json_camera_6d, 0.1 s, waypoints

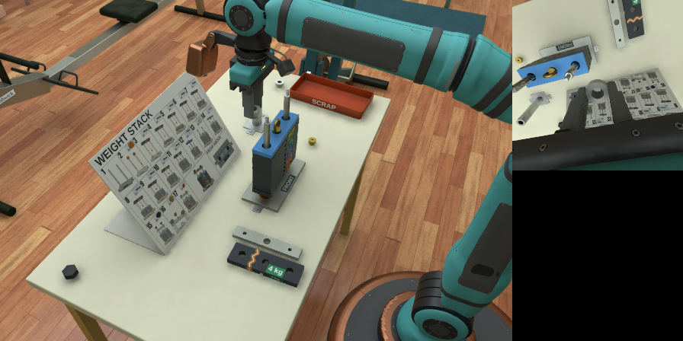R -7 -137 946, 0 71 71, -46 63 -63, 28. Base. Camera 914, 0 -71 -71
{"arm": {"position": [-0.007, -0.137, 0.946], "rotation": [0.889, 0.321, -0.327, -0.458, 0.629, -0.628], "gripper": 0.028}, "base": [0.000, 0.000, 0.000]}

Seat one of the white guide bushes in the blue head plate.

{"arm": {"position": [0.022, -0.155, 0.983], "rotation": [0.880, 0.333, -0.339, -0.475, 0.630, -0.614], "gripper": 0.000}, "base": [0.001, 0.000, 0.000]}
